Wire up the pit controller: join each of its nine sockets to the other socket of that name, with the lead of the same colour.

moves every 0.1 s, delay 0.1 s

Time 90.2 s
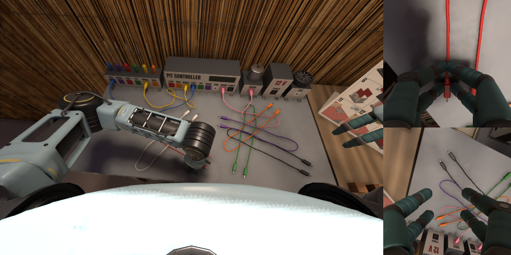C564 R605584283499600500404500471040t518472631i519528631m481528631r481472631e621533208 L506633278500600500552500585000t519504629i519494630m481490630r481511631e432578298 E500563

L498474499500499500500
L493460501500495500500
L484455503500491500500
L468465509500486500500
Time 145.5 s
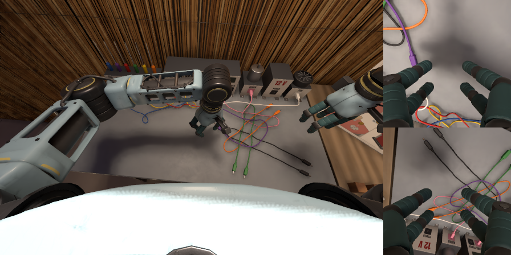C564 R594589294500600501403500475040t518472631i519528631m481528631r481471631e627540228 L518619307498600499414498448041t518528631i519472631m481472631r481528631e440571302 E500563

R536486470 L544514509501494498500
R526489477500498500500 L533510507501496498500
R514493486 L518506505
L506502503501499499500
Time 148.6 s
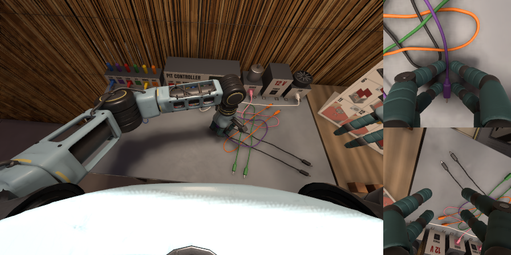C564 R606584283500600500404500471040t518472631i519528631m481528631r481471631e620534208 L534633310507599490418500443003t518510631i519492631m481487631r481513631e455577298 E500563

Lt500496500i500505500
Lt500495500i500506500r500501500
Lt500494499i500506499
Lt500493499
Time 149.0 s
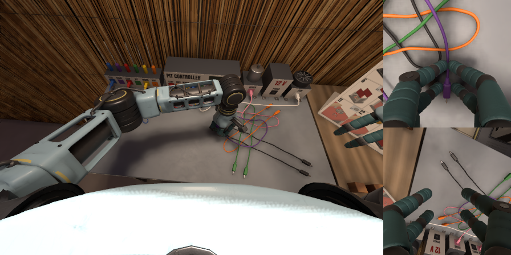C564 R606584283500600500404500471040t518472631i519528631m481528631r481471631e620534208 L534633310507599490418500443000t518508632i519494632m481487631r481514631e455577298 E500563

Lt500490495i500515492m500510496r500489496
Lt500476485i500537474m500532481r500467481
Lt500464471i500549449m500546460r500454460
Lt500462467i500551440m500547452r500452452
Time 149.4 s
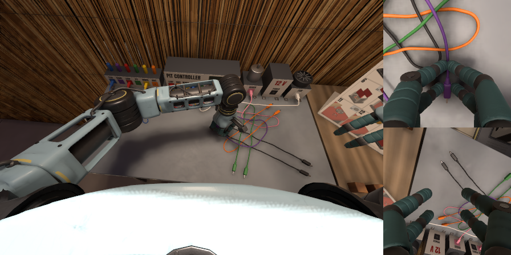C564 R606584283500600500404500471040t518472631i519528631m481528631r481471631e620534208 L534633310507599490418500443000t518506632i519494633m481489630r481512630e455577298 E500563

Lm500547452
hold
Li500549441
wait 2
L499488499
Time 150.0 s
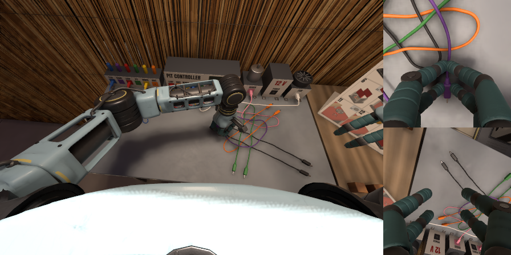C564 R606584283500600500404500471040t518472631i519528631m481528631r481471631e620534208 L534633310507599490418500443000t519504631i519495632m481490630r481511630e455577298 E500563

L498475500501500501500
L493461502501502501500e496480509
L484456504501504501500e489479510
L468466509501506501500
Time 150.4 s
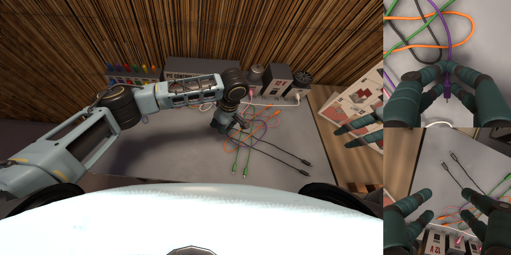C564 R606584283500600500404500471040t518472631i519528631m481528631r481471631e620534208 L533625311506599491417500444000t518504630i519495632m481490630r481511630e454574300 E500563

L452481515501507501500
L442493518501508501500
L438498520501509501500t500464469
L438499519501510501500
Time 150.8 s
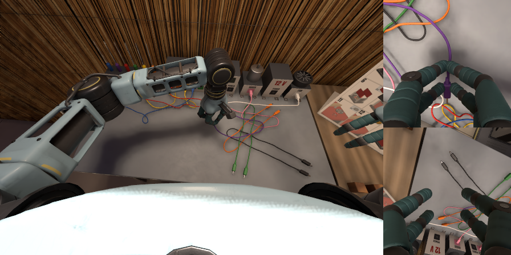C564 R606584283500600500404500471040t518472631i519528631m481528631r481471631e620534208 L518616316505600493413501451000t518504630i519495632m481490630r481511630e441570302 E500563

L439500519500510501500
L439500519500511502500
L439500519501511502500
L439500519501512501500e458491487
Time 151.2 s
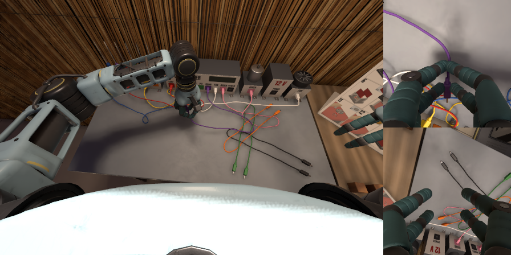C564 R607584283500600500404500471040t518472631i519528631m481528631r481471631e621534207 L497616323503600493407501462000t518504630i519495632m481490630r481511630e424570300 E500563

L439500519501512501500e460490485
L439500519501512501500
L439499520502511501500
L439500519502511501500
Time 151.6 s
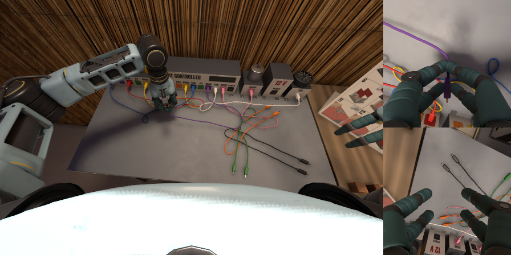C564 R607584283500600500404500471040t518472631i519528631m481528631r481471631e621534207 L475616331502600494403500477000t518504630i519495632m481490630r481511630e408566294 E500563

L439500519502511501500
L439500519501511501500
L439499519501511501500
L440499519501510501500
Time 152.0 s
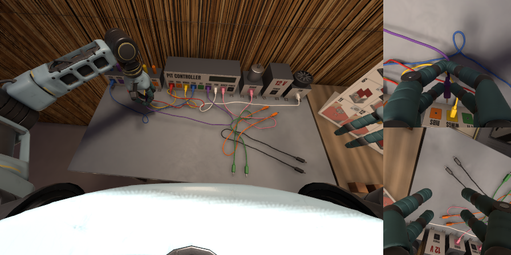C564 R607584283500600500404500471040t518472631i519528631m481528631r481471631e621534207 L453616339501600496400501491000t518504630i519495632m481490630r481511630e398564287 E500563

L440500519502510501500
L440500520502509501500e488492489
L441503521502508501500e492493493
L449511524502507501500
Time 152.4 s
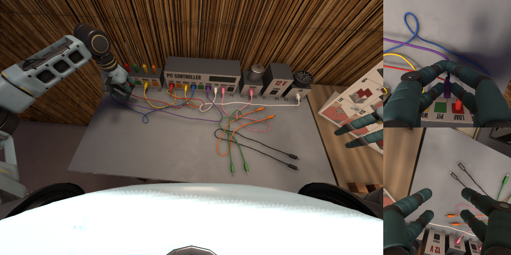C564 R607584283500600500404500471040t518472631i519528631m481528631r481471631e621534208 L431616347500600497400500503000t518504630i519495632m481490630r481511630e392562282 E500563

L460521527502505500500
L476526525502503500500
L490525519502502501500
L499517511
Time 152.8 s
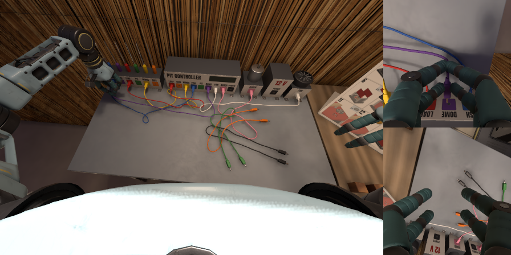C564 R607584283500600500404500471040t518472631i519528631m481528631r481471631e621534208 L415622356501600499401501510000t518504630i519495632m481490630r481511630e393562284 E500563

hold
R500499498
hold
hold
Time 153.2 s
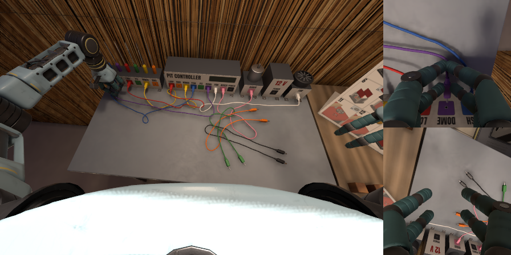C564 R607584283500600500404500471040t518472631i519528631m481528631r481471631e621534207 L415626359500600500401500511000t518504630i519495632m481490630r481511630e396564285 E500563

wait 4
L500499499
hold
hold
L501500503501500500500i500550440
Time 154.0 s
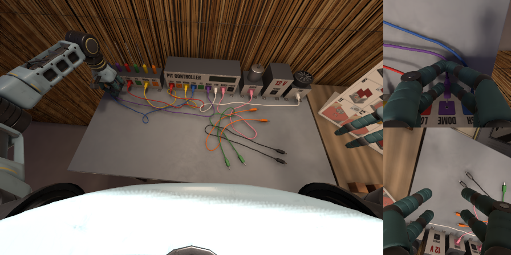C564 R607584283500600500404500471040t518472631i519528631m481528631r481471631e621534207 L415626359500600500401500511000t518503630i519495633m481490630r481511630e396564285 E500563

L502501506
L502501507501499500500
L501500507
L500499506
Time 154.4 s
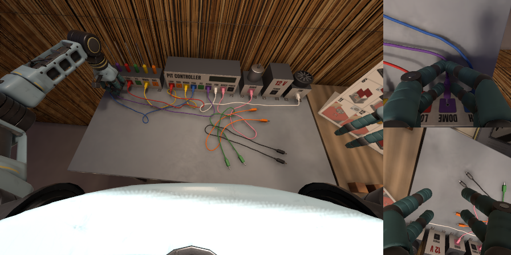C564 R607584283500600500404500471040t518472631i519528631m481528631r481471631e621534207 L416627361500600501401500510000t518502629i519495633m481490630r481511630e397564287 E500563

L500499505t500466471
L500499503t500467472
hold
hold
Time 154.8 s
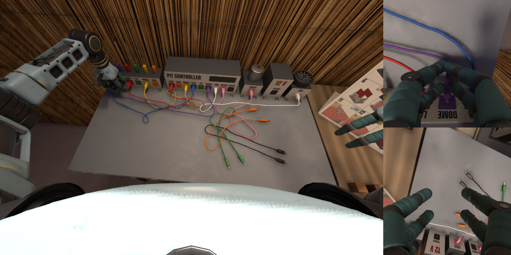C564 R607584283500600500404500471040t518472631i519528631m481528631r481471631e621534208 L416627363500600501400500510000t518502628i519494633m481490630r481511630e399564289 E500563

hold
L500499502
L500499504
L501499507
L501499510
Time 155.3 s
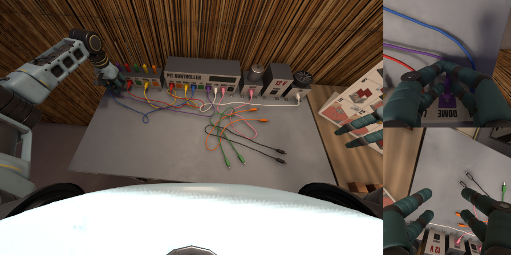C564 R607584283500600500404500471040t518472631i519528631m481528631r481471631e621534208 L416627364500600501400500510000t518502628i519494633m481490630r481511630e400564289 E500563

L501499511
L501499512
L501500510
hold
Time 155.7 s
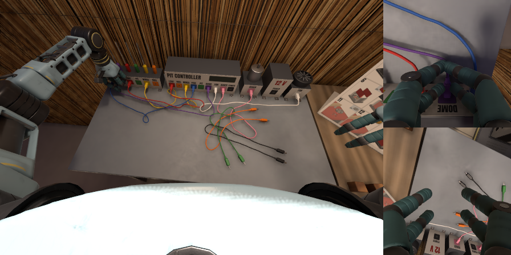C563 R607584283500600501404500471040t518472631i519528631m481528631r481471631e621534209 L416626367500600500400500510000t518502628i519494633m481490630r481511630e403564293 E500563

L500501504
L500501500
L500501498
L500501496
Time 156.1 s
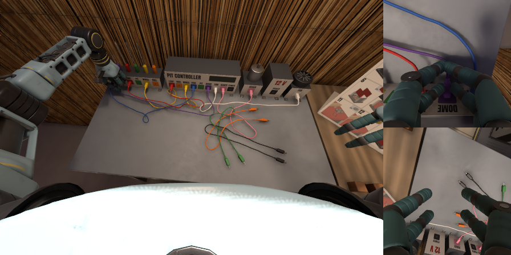C564 R607584283500600500404500471040t518472631i519528631m481528631r481471631e621534208 L416626367500600501400500510000t518502628i519494633m481490630r481511630e403564292 E500563

hold
L500500497
hold
hold
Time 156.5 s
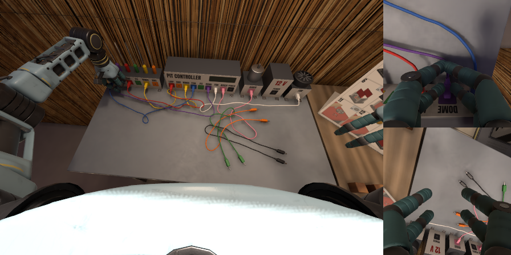C564 R607584283500600500404500471040t518472631i519528631m481528631r481471631e621534207 L416626365500600501400500510000t518502628i519494633m481490630r481511630e401564290 E500563

Lt501468473i500550441m500546454r500453453
L500499498t500479484i500541461m500537470r500462469
Lt500504498i500513488m500509493r500489493
L500496497t500524503i500481498m500485501r500514501
L500487496t500524503i500475499m500481501r500518501
L502477494500501500500i500472500m500479502r500519501
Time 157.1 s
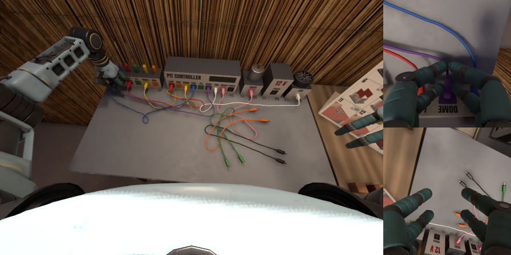C564 R607584283500600500404500471040t518472631i519528631m481528631r481471631e621534207 L416626365500600501400500510010t518515630i519489630m481485629r481516630e401564289 E500563

L514472489500504500500i500487500m500490501r500510500
L527473482500507500500i500497500m500497500r500502500e491491495
L541481476500510500500m500501500e492492495
L549491472499513499500e496498497
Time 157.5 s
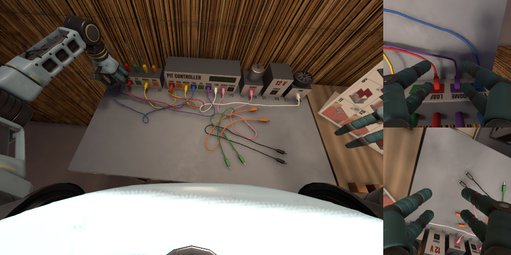C564 R607584283500600500404500471040t518472631i519528631m481528631r481471631e621534207 L423616361499600502401499516041t518528631i519471631m481471631r481529631e398562288 E500563

L554498471499516499500
L555500471499517499500
L555500471499518500500
L555500471499518500500
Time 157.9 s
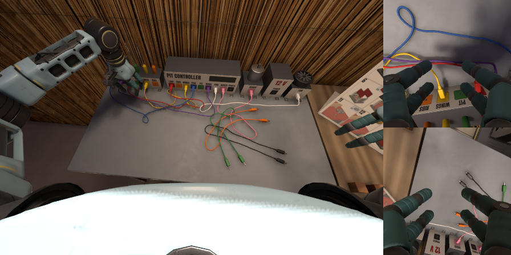C564 R607584283500600500404500471040t518472631i519528631m481528631r481471631e621534207 L442615351500600502406499534040t518528631i519471631m481472631r481528631e397561287 E500563

L555500471499518499500
L555500471499517499500
L553500472499515499500e520502514
L550500473499513499500
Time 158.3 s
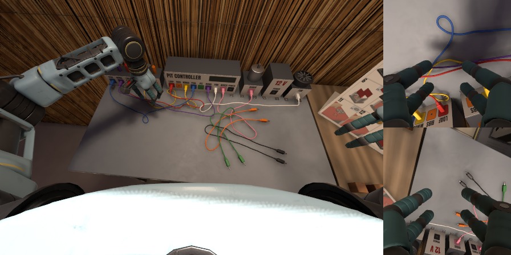C564 R607584283500600500404500471040t518472631i519528631m481528631r481471631e621534207 L462615340500600501416499554040t518528631i519471631m481472631r481528631e402564291 E500563

L542499478500510499500
L531500483500507500500
L517500490
L506500495
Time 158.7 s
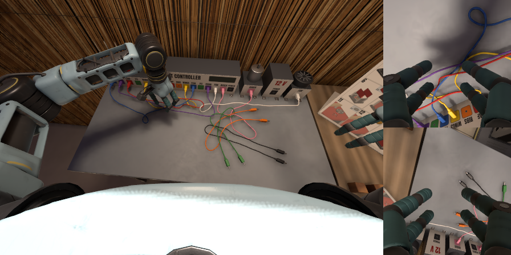C564 R607584283500600500404500471040t518472631i519528631m481528631r481471631e621534207 L476615333500600501423499564040t518528631i519471631m481472631r481528631e409564295 E500563

hold
L499499499
hold
hold
hold
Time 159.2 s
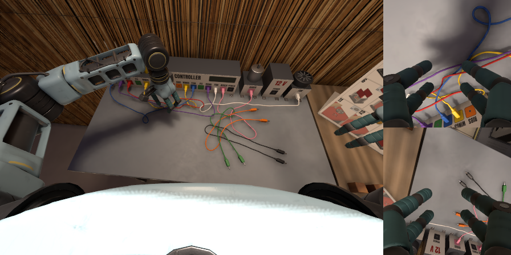C564 R607584283500600500404500471040t518472631i519528631m481528631r481471631e621534207 L477615332500600501423499564040t518528631i519471631m481472631r481528631e410565296 E500563

hold
L498500499
hold
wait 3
B501499494
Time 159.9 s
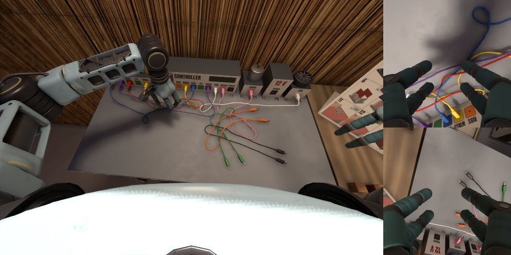C564 R607584283500600500404500471040t518472631i519528631m481528631r481471631e621534207 L477615332500600501423499564040t518528631i519471631m481472631r481528631e410565296 E500563

B502497482
B503494469
B503491459
B504489449
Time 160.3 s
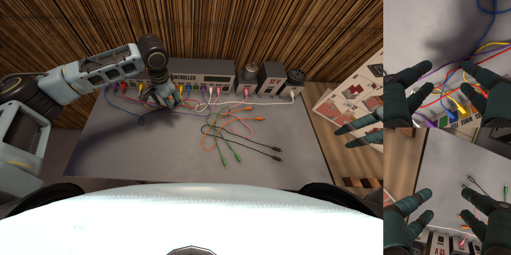C564 R607584283500600500404500471040t518472631i519528631m481528631r481471631e622534208 L477615332500600501423500564040t518528631i519471631m481472631r481528631e411565296 E500563

L501499498500500500500 B505488440
B506487433
B506486428
B506485425
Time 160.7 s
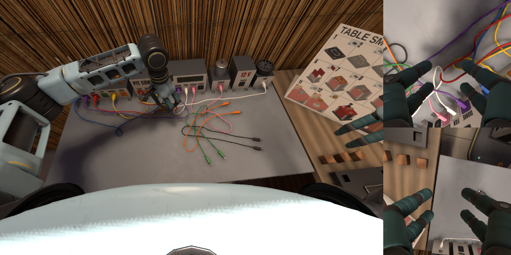C564 R607584283500600500404500471040t518472631i519528631m481528631r481471631e621534207 L477615332500600500423500564040t518528631i519471631m481472631r481528631e410565296 E500563

B506485424
B506485426
L499499499 B506486430
B506487435
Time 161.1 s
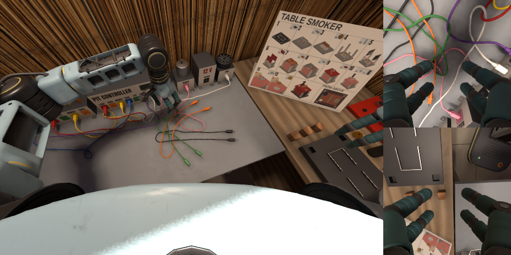C564 R607584283500600500404500471040t518472631i519528631m481528631r481471631e620534207 L477615332500600500423500564040t518528631i519471631m481472631r481528631e410565295 E500563

B505489442
B504491452
B503493463
B502495474
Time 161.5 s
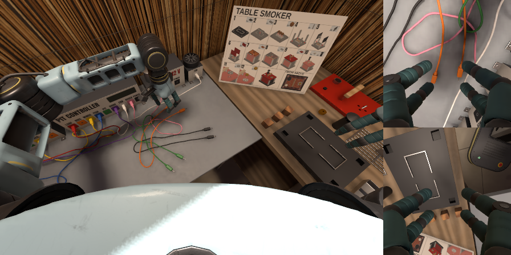C564 R607584283500600500404500471040t518472631i519528631m481528631r481471631e620534207 L477615332500600500423500564040t518528631i519471631m481472631r481528631e409565295 E500563

B501497486
hold
hold
hold
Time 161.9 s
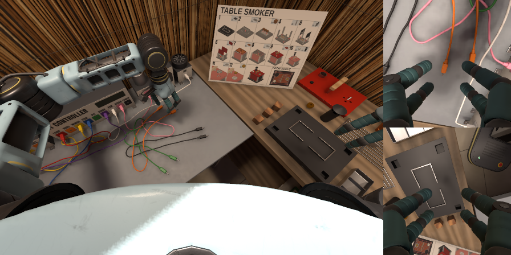C564 R607584283500600500404500471040t518472631i519528631m481528631r481471631e620534207 L477615332500600500423500564040t518528631i519471631m481472631r481528631e409565296 E500563

hold
hold
L500508499500507500500
L499517499500515500500
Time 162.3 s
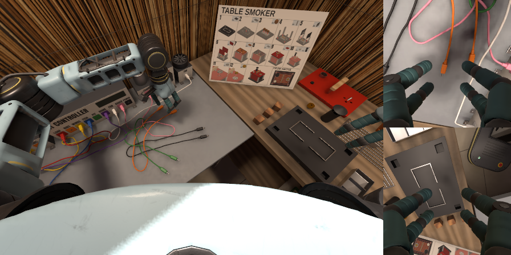C564 R607584283500600500404500471040t518472631i519528631m481528631r481471631e621534207 L477615332500600500423500564040t518528631i519471631m481472631r481528631e410565296 E500563

L499523499500519500500
L499522499500518500500
L499515499500512500500
L499507499500506500500
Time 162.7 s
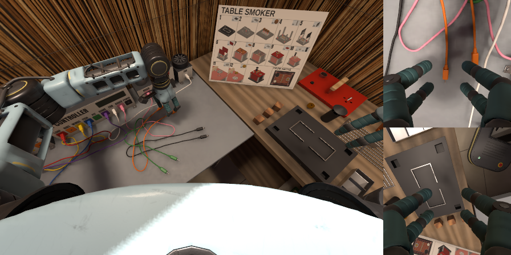C564 R607584283500600500404500471040t518472631i519528631m481528631r481471631e621534207 L477622332500600500438500578040t518528631i519471631m481472631r481528631e410567295 E500563

hold
hold
hold
L499507498499499502500t500495500i500504500m500505500r500495500
L499515497497498504500
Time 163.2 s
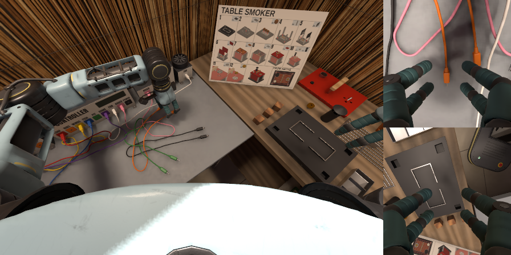C564 R607584283500600500404500471040t518472631i519528631m481528631r481471631e621534207 L477624332500600500442500581040t518528631i519471631m481472631r481528631e410568295 E500563

L499519497496497505500t500495500i500504500
L500518498495498506500t500495500i500504500m500505500r500496500
L500514499495499506500t500495500i500504500r500496500
L500509499496500506500t500495500i500504500m500504500r500496500
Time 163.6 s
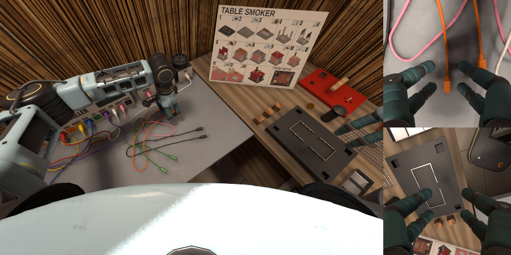C564 R607584283500600500404500471040t518472631i519528631m481528631r481471631e621534207 L477630332494600495440500580030t518522631i519476631m481477631r481523631e414570296 E500563

Lt500495500i500504500m500504500r500496500
L499501499499500502500t500495500i500504500m500504500r500496500
Lt500495500i500504500m500504500r500496500
Lt500495500i500504500m500504500r500496500
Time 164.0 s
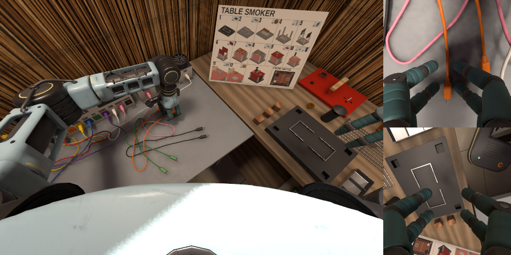C564 R607584283500600500404500471040t518472631i519528631m481528631r481471631e621534207 L477633331488599491440500580019t518515631i519480631m481481631r481518631e418570297 E500563

Lt500495500i500504500m500504500r500496500
Lt500495500i500504500m500504500r500496500
Lt500495500i500504500m500499500r500496500
Lt500495500i500504500r500496500
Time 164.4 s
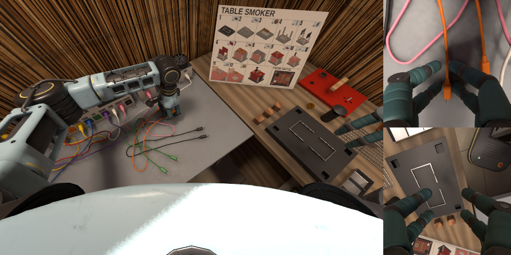C564 R607584283500600500404500471040t518472631i519528631m481528631r481471631e621534208 L477633332488599491440500580008t518509631i519485631m481485631r481514631e418570298 E500563

Lt500495500i500504500r500496500
Lt500495500i500504500r500496500
Lt500495499i500505500r500495500
Lr500495500
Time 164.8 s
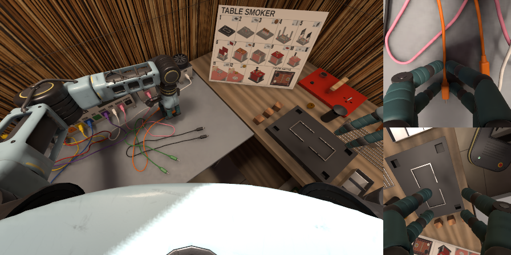C564 R607584283500600500404500471040t518472631i519528631m481528631r481471631e621534207 L477633332488599491439500580001t518505632i519487631m481483631r481511631e418570298 E500563

Lt500497499i500503499m500501500r500499500
Lt500482490i500525486m500524489r500477487
Lt500468477i500543466m500543470r500460467
Lt500461464i500551446m500550452r500453448
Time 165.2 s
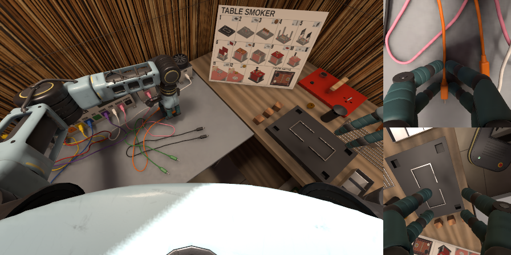C564 R607584283500600500404500471040t518472631i519528631m481528631r481471631e621534207 L477633332488599491439500580000t518504632i519487632m481484631r481508631e418570298 E500563

Lt500461465i500550447m500549453r500454449
L499497499t500465471i500547456m500545462r500457458
L499488499t500469476i500543465m500540470r500461467
L498475499501499499500t500473482i500537474m500534478r500467476
L492463496501495498500t500478487i500531482m500527485r500474483
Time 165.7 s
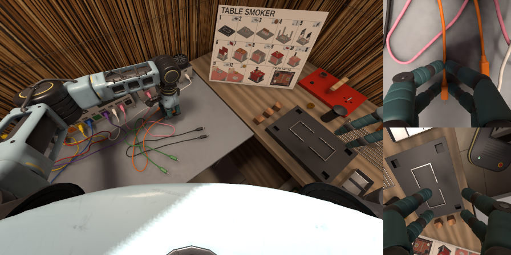C564 R607584283500600500404500471040t518472631i519528631m481528631r481471631e621534207 L477631331488599491440500580000t518504632i519488631m481486630r481507630e418570298 E500563

L484457491501491498500
L468466482501487499500t500474483i500536476m500533480r500468477
L454480475501484499500t500471480i500540470m500538475r500464472e453490474
L445492470501481499500t500468476i500544464m500542469r500460466e447492464
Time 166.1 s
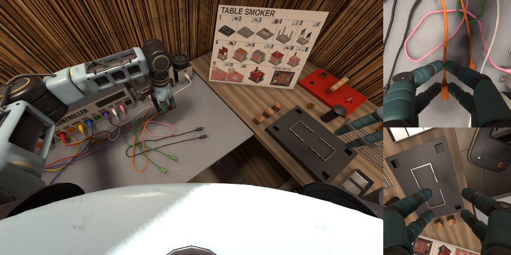C564 R607584283500600500404500471040t518472631i519528631m481528631r481471631e620534207 L472618329491599492432500574000t518504632i519488632m481485630r481507630e410566295 E500563

L442498468500480499500t500465472i500547458m500545463r500457460e448492457
L443500468500479499500t500463468i500549451m500548457r500455453
L444500469500478499500t500462465i500550447m500549453r500454449
L447500470501477500500r500454450
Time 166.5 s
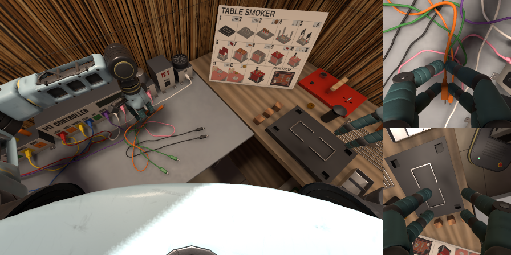C564 R607584283500600500404500471040t518472631i519528631m481528631r481471631e621534207 L452616318495600492417500555000t518503632i519488631m481486630r481507630e391563281 E500563

L448500471501477500500i500550448
L449501472501477500500
L450500472501477500500
L451500472501477500500
